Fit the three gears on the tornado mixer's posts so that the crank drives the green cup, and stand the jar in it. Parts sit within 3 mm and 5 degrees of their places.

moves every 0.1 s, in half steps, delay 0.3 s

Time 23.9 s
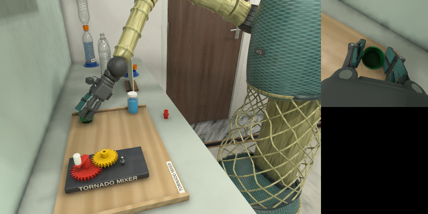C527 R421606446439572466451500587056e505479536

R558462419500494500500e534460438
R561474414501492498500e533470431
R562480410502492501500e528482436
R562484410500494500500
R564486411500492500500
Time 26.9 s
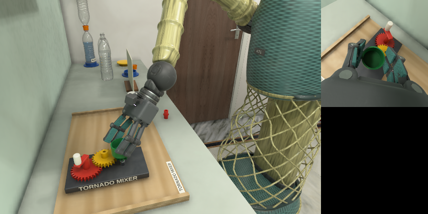C527 R471594373447572456436500577056e528473486

R500510500
R500510500
hold
hold
R500500500500500500518
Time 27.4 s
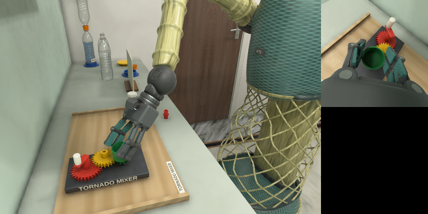C527 R471597373447572456436500577056e527476486

hold
hold
hold
hold
hold
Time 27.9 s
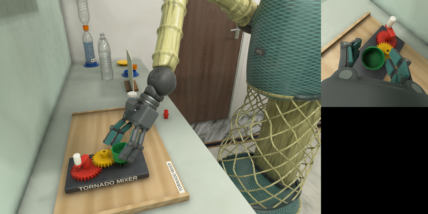C527 R471597373447572456436500577074e527476486

R500480500
R500456500
R500428500
R502412505502502501516
R500408522502504501500e524430529
R502420543500504500500e517430543
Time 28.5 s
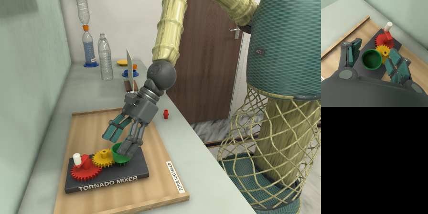C527 R470586373447572456436500577074e529470488

R501454573501504498500e505440555
R498490597501506498500
R497512605
R500518604501504498500
R500520604501506498500
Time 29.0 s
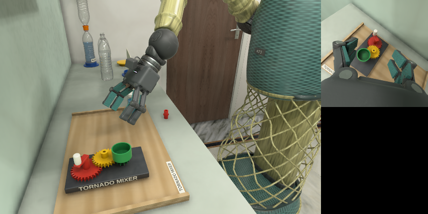C527 R471572389445572458440500580090e532453501

R501520605501506498500
R500520604503506499500e477490576
R500520604503506499500e479492576
R500518604e478496580
R500518602501504498500e479500583
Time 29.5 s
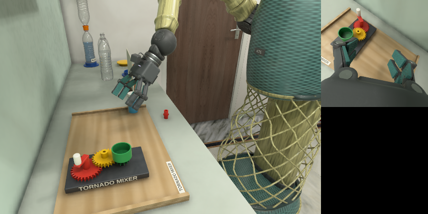C527 R471577417444573461443500582090e524449522

R500518604501506498500e482502584
R502520603501506498500e484504585
R500518602501506498500e487506584
R499516599e490508586
R500516589502504501500e494508574
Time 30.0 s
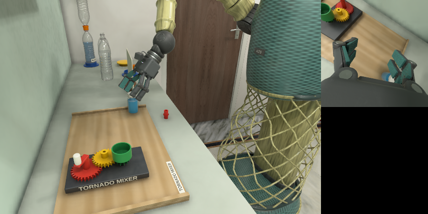C527 R471582446442573464447500585090e519450546

R502514572502504501500e496506560
R501510549501504498500e500504542
R501504531e501502527
R501502516
hold
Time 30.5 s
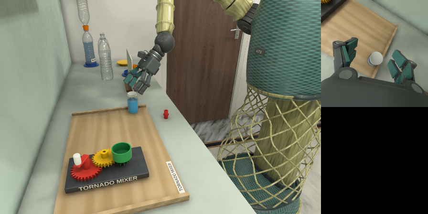C527 R471586468442574466450500587090e517452565

hold
hold
R495512497
R489528495500500500495
R486546491
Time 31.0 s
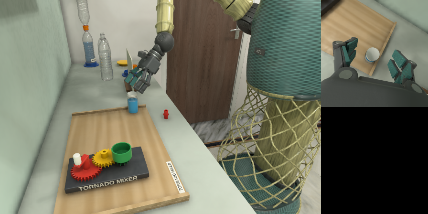C527 R471586470442574466450500587090e517452567

R485556490500500500479
R488552492
R495540496499500502490e481536489
R499526497e488522492
R501516498e492514498
